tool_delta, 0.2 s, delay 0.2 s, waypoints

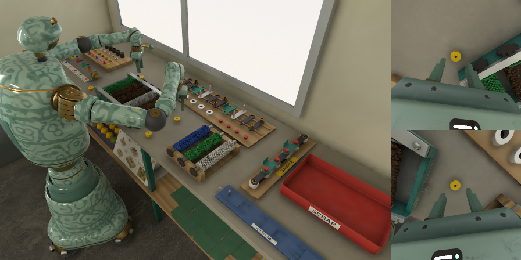R -107 808 1096, -1 100 0, 100 1 -4, 48. L -358 815 1530, 0 100 -1, -12 -1 -99, 48. Base. Camera 888, -1 66 75, 100 2 0

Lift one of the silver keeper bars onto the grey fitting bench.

R500500468500500499500 L526556463500500530488 B500500500
